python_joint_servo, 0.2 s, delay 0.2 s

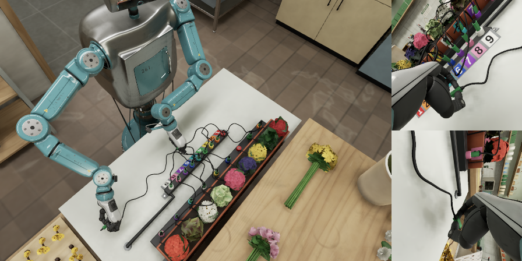R joints 56 79 -81 97 13 -51 45, 464 -592 884, 0 -67 -74, 100 1 0, 2, tips 18 34 106, 18 58 107, 7 45 63. L joints 62 -14 -86 77 18 -94 84, 432 -143 882, 0 5 -100, -100 1 0, 1, tips 17 -35 107, 19 -57 109, 6 -45 63. Torso joints 336. Base. Camera 790 -507 1945, -30 40 -87, 74 67 5
right.servo_j([0.972, 1.378, -1.420, 1.689, 0.224, -0.897, 0.784])
right.gripper.move(0.002)
right.move_thumb(0.018, 0.034, 0.106)
right.move_index(0.018, 0.058, 0.107)
right.move_middle(0.007, 0.045, 0.063)
left.servo_j([1.083, -0.242, -1.504, 1.337, 0.310, -1.635, 1.471])
left.gripper.move(0.001)
left.move_thumb(0.017, -0.035, 0.107)
left.move_index(0.019, -0.057, 0.109)
left.move_middle(0.006, -0.045, 0.063)
torso.move(0.336)
base.move(0.000, 0.000, 0.000)

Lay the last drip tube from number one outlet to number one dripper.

right.servo_j([0.990, 1.401, -1.406, 1.720, 0.256, -0.913, 0.749])
right.gripper.move(0.000)
right.move_thumb(0.019, 0.044, 0.101)
right.move_index(0.020, 0.048, 0.101)
right.move_middle(0.007, 0.044, 0.063)
left.gripper.move(0.000)
left.move_thumb(0.019, -0.052, 0.096)
left.move_index(0.022, -0.040, 0.097)
